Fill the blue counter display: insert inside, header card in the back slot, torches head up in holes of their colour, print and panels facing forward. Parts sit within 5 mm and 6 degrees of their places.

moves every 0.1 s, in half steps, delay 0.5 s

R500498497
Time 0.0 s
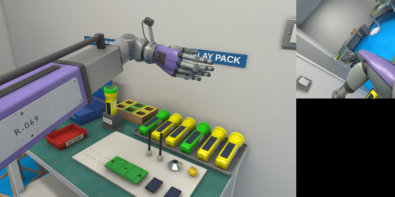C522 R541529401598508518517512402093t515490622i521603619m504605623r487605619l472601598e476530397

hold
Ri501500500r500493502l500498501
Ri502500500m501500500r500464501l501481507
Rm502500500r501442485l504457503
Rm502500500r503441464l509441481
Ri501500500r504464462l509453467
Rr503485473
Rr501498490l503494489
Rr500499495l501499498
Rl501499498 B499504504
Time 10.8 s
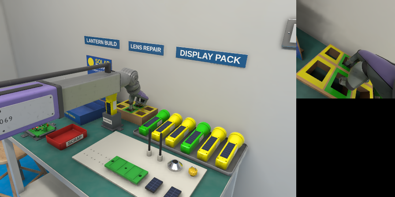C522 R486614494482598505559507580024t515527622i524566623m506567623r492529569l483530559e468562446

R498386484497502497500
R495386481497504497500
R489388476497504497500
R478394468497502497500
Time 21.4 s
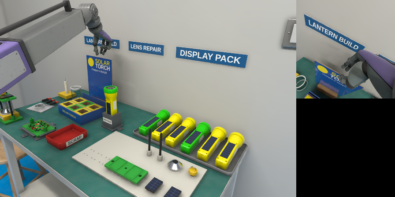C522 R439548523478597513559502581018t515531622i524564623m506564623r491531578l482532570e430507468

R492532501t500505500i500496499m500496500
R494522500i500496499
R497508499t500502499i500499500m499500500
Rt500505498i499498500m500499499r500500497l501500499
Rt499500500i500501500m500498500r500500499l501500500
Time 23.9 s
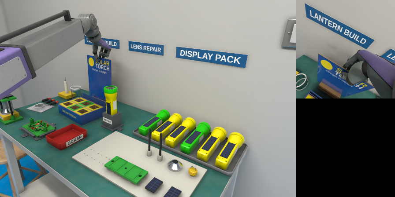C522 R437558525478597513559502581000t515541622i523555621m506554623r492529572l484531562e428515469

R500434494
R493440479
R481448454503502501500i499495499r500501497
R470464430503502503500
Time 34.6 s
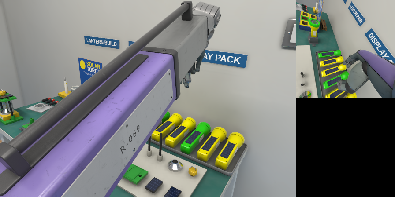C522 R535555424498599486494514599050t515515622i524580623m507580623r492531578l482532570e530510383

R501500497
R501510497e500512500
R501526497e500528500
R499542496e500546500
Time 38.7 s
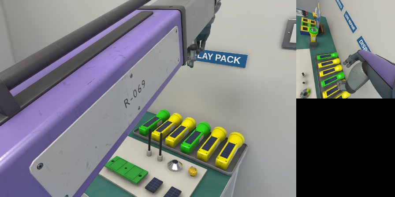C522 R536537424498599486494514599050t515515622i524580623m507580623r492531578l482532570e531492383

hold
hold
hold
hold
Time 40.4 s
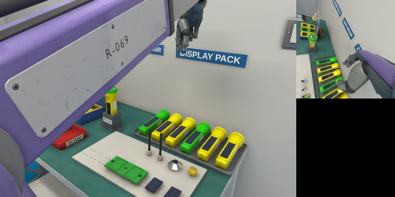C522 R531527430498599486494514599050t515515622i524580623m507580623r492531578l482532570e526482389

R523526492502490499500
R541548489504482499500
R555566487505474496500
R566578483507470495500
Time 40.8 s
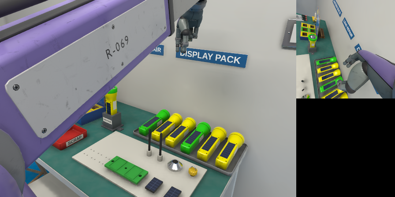C522 R531527430498599486494514599050t515515622i524580623m507580623r492531578l482532570e525482389

R567582480507468495500
R567584480508470497500
R565584481508470497500
R567584478508470497500
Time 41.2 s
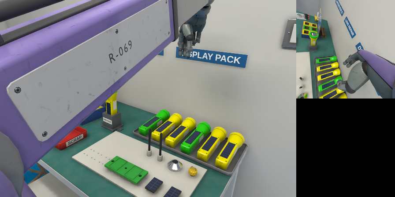C522 R534531430499599487489513599050t515515622i524580623m507580623r492531578l482532570e530487388

R564584477507468495500
R564584477506468498500
R563584475503466501500
R564584472500466506500
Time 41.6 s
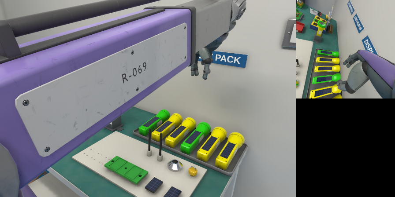C522 R549550426504600492466509594050t515515622i524580623m507580623r492531578l482532570e544502386

R564586471499464509500
R559586470495466510500
R551584471493470511500
R535574479491478512500
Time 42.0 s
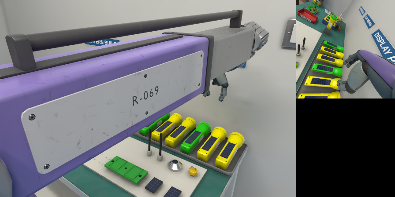C522 R562568423507600499446505584050t515515622i524580623m507580623r492531578l482532570e560518383

R521564486491488510500
R508546493494494506500
R501528496
R499512498
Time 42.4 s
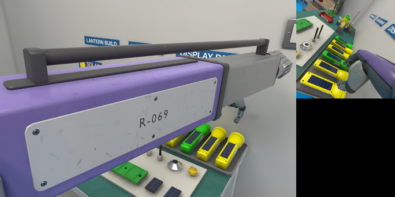C522 R575587417502600499427502568050t515515622i524580623m507580623r492531578l482532570e579534384

hold
hold
hold
R497514499
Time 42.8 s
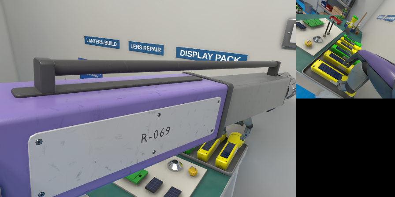C522 R580601414495600494420500559050t515515622i524580623m507580623r492531578l482532570e588548387

R497532499
R500546500
R499548498t500503500i500498500m500498500
R499542498t500504499
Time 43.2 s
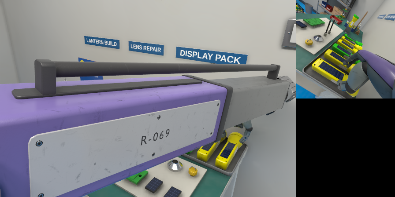C522 R580602414495600493419500559050t515515622i524580623m507580623r492531578l482532570e589549387

R499528498t501510498i500495500m499496499r500499498l501500499
R499514498t500499500i500499500m500499500r499500500l500500501
Rt500505499i500497500m500496499r500500498l501500499
Rt501511498i499494500m500493499r500499496l501499497
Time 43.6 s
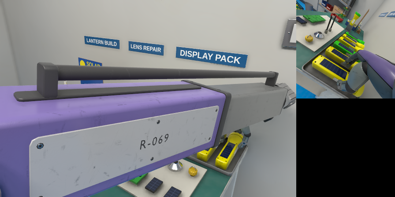C522 R580608414495600493419500559050t515515622i524580623m507580623r492531578l482532570e589554388

Rt501519496i499489499m500489498l502499496
Rt502526492i499485498m499486496r500499496l502499496
Rr500499496l502500496
Rt503528490i499484497m499484495r500499496l501500496
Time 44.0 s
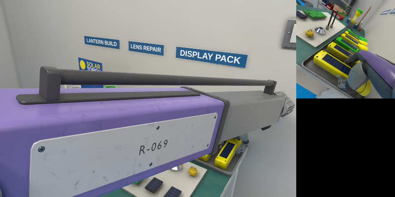C522 R580615414495600493420500559042t515520621i524576623m506577623r491531578l482532570e589561388

Rr500499496l501500496
Rt503529490r500499496l501500496
Rr500499496
R499488498r500499496l500500498
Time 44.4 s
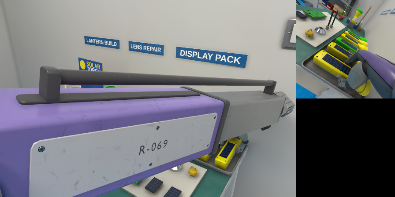C522 R580615414495600493419500559035t515523621i523574623m506574622r492530574l483531566e589561388

R499472498t503529489r500500496l500500498
R497450499
R494430502501502497500
R481422513502504495500r500500497
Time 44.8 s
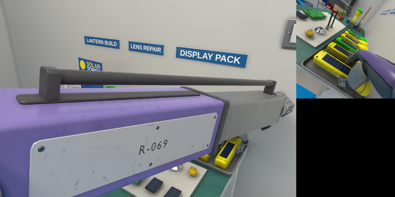C522 R580615414495600493420500559035t515523622i524573623m506573622r492529569l484530560e589561388

R458430530505508490500
R435440549508512487500
R419454559511514483500
R413464565512516481500
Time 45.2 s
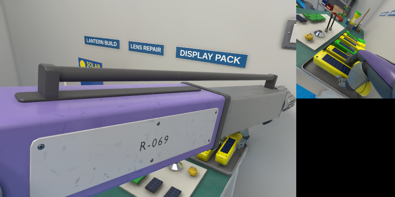C522 R580609415495600493420500559035t515523622i524573623m506573622r492528566l483531557e588556388

R409472567512516481500
R406472568513516483500
R403476567515516482500
R405476566517516481500
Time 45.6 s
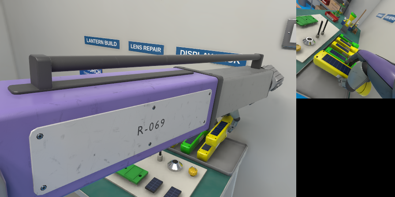C522 R570595422503600498424504565035t515523622i524573623m506573622r492528565l483530556e578543390

R405478566518516479500
R406478568518516481500
R406476568518516481500
R407476567520516480500
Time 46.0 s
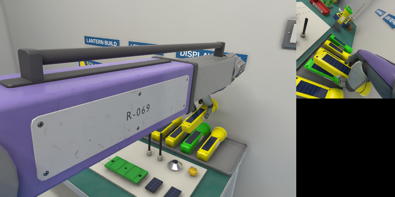C522 R552590437516599504432508573035t515523622i524573623m506573622r492528565l483530556e553536396

R407476566520514480500
R406476564523512481500
R404474563525512480500
R403474561525512480500
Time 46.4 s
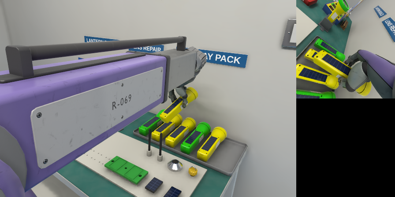C522 R533585452531594513443508582035t516523622i524573623m506573622r492528565l483530556e528533401

R400474559527510482500
R401474555527506482500
R397474550527504482500
R397474544525500482500
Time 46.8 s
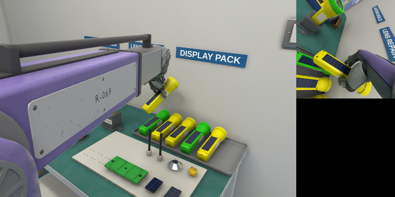C522 R514581466545586522452503588035t516523622i524573623m506573622r492528565l483530556e503533407

R397474533525498482500
R394474517523496481500
R390478495520494480500
R390482478518490479500
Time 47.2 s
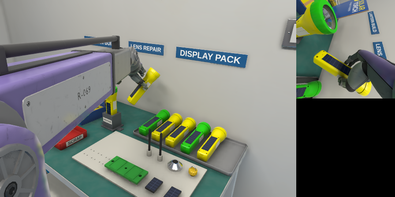C522 R494575479558574533458493590035t516523622i524573623m506573622r492528565l483530556e480535412

R392488465515488477500
R390496467511486477500
R388504479509486478500
R393514503508484476500
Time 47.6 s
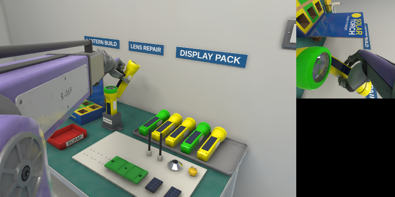C522 R472570485566560545455484588035t516523622i524573623m506573622r492528565l483530556e458538414

R394520525508484476500
R403524548504482477500
R411530564503482480500
R423532575503484480500t501529489i498484497m500485496r500501498
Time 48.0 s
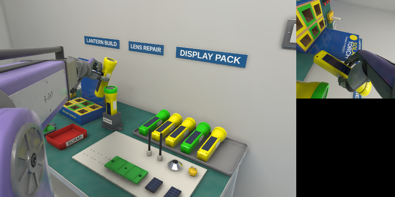C522 R449568480570544556445483582035t516523622i524573623m506573622r492528565l483530556e438543406

R429534579504484482500
R440530575503486484500
R451524564502486487500
R463518552501490491500
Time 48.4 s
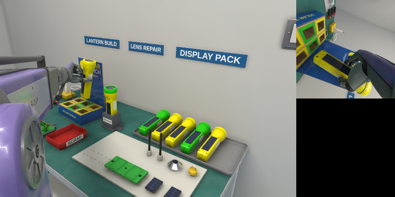C522 R428572487569530566434490574035t516523622i524573623m506573622r492528564l483530556e422551408

R480512533502494493500
R489506517
R498500505
R502496499500498500500
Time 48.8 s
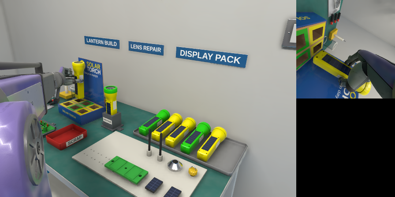C522 R413579503566519573426498567035t515523622i524573623m507573623r492529564l483531556e411560423

hold
hold
R500504500503500501500t504529489m499484495
R501510502504500501500
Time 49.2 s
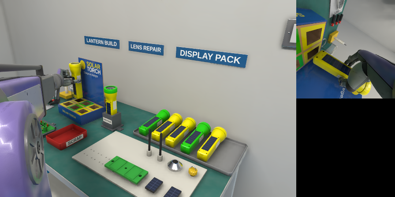C522 R409582509564516576423501564035t515523621i524573623m507573623r492529564l483531556e407564431

R501516502506500500500
R502516499504500501500
R501518497
R501518497
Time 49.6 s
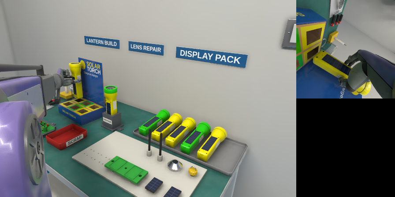C522 R409581510563516576423501564035t515523622i524573623m507573623r492529564l483531556e407563431

R502524499
R502530499
R502536499
R499536498
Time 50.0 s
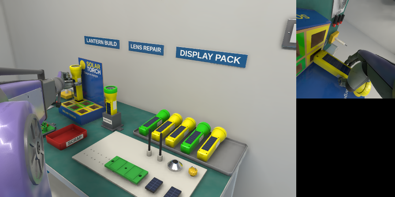C522 R409585510563514577423498564035t516523622i523573623m506573623r492529564l483531556e407568431

R499530498
R499520498
R501508497
hold
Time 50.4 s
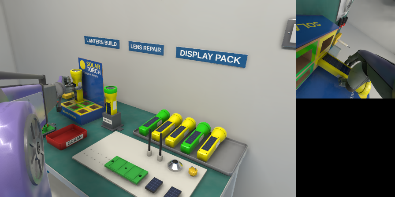C522 R409591510563514577423498564035t516523622i523573623m506573623r492529564l483531556e407573431

hold
Rt501515496i499492499m500492498r500500499
Rt501500500i501500500m501500500r499500500l499500500
Rt500499500i500501500m500501500r499500500l499500500
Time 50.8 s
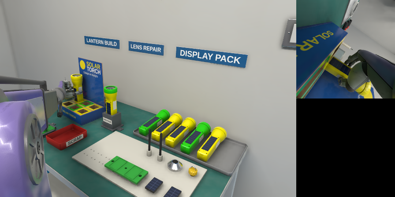C522 R409597510563513577423498564035t516523622i523573623m506573623r492529564l483531556e407579432

Rr500500499l501500500
Rt500500499i500501500m500501500r501500500l501500500
Rt500499500i500501500m500501500
Rt500495500i500505500m500505500r500500501l500500501
Ri500504500r499501506l500500506
R502498499t500497500i500502500m500502500l500499507
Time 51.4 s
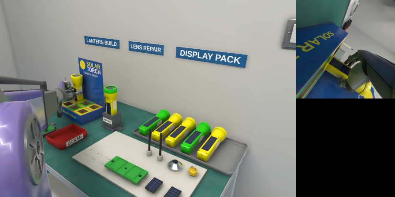C522 R409597510563514577423498564039t516521622i524575623m507575623r492529564l482530556e407579432

Ri500499500l500501507
Rm500499500r500500506
Rl500501503
Rr499500504l500501502
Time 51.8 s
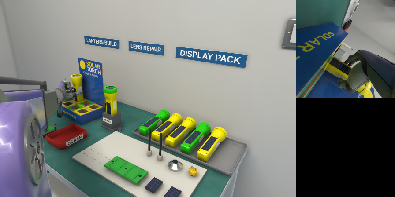C522 R409597510563514577423498564045t515518622i524578623m507578623r493529565l483530557e407579432

Rr499502504l500501506
R497496491
R486494478
R471488461
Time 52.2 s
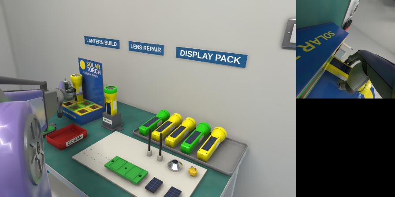C522 R409597510563514577423498564047t515516622i524578623m507579623r492530573l482531564e407579432

R462482448
R475472437494500502500
R504460435489502506500
R536450436484504510500t500499501i500502500m500501500
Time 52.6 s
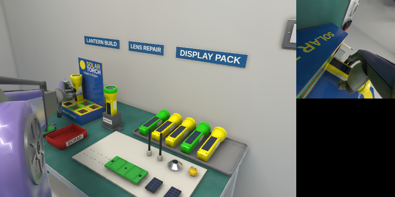C522 R408597509563514577423498564047t515516622i524578623m507579623r491531578l482532570e407579431

R562448443481508511500
R582446449479508514500t500499500
R590448461481510513500
R594450470481510513500
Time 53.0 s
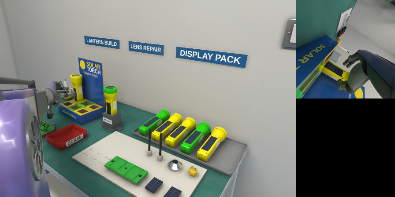C522 R403594500563515576423499564047t515516622i524578623m507579623r491532579l482532570e402576422

R593454475481510513500
R597454475482510515500
R600456477484510514500
R604458477482508515500
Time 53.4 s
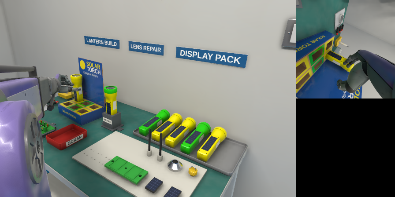C522 R413585488564529571425501567049t515515622i524580623m507580623r491532579l482532570e412560412

R606462476480508516500
R608470476478506516500
R614480474476504517500
R613490472477502519500
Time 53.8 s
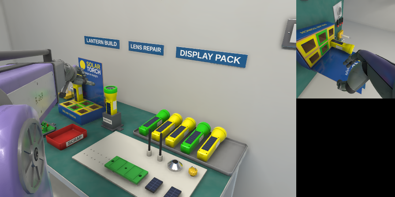C522 R436575482565546561430503572050t515515622i524580623m507580623r491532579l482532570e428546408

R614498469476502521500
R611506466476502521500
R612512464476500521500
R609518461476498521500
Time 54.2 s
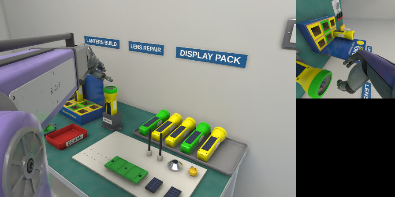C522 R458569477561561550433506574050t515515622i524580623m507580623r491532579l482532570e447533407

R610520458476496521500
R610522456477496523500
R606524457478496523500
R605524456478496523500
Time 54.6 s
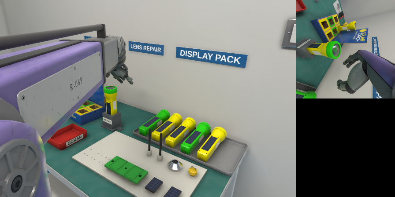C522 R481570470551577538433509573050t515515622i524580623m507580623r491532579l482532570e471526407

R608526452478494523500
R606526451478494523500
R606528451480494522500
R606530451480494522500
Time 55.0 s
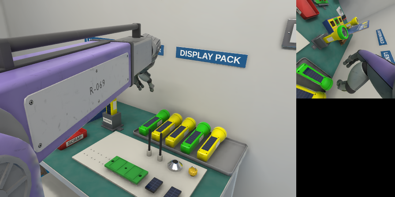C522 R500574462539588527429509570050t515515622i524580623m507580623r491532579l482532570e496525407

R603532450480494522500
R597538450482494521500
R595544451482494521500
R579552459485496518500
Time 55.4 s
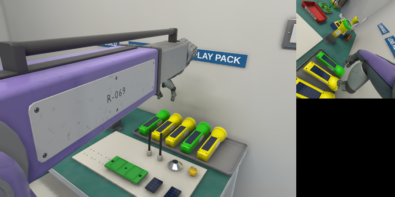C522 R524581451520597513425507565050t515515622i524580623m507580623r491532579l482532570e522528407

R552558473488498515500
R526552484
R510538492497500503500
R502520495498500501500
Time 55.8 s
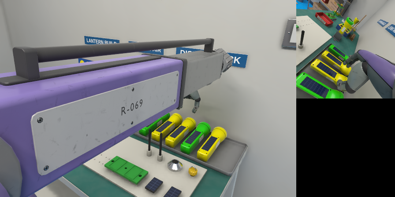C522 R544589441504600501421502561050t515515622i524580623m507580623r491532579l482532570e549535406

hold
R499500498
hold
hold
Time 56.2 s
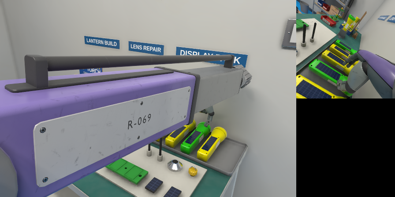C522 R554600436495600495420499560050t515515622i524580623m507580623r491532579l482532570e565546406

hold
R499514498
R499532498
R499546498
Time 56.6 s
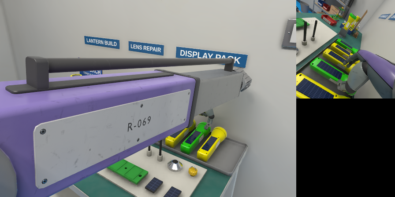C522 R554602436495600494420499560050t515515622i524580623m507580623r491532579l482532570e565549406

R499548498t500502500m500497500
R499542496t500503500i500497500
R499528496t500507499i500498500m500496499r500499498l500501500
R499514496t499500500i500501500m500500499r500500499l500501501
Rt500499500i500499500
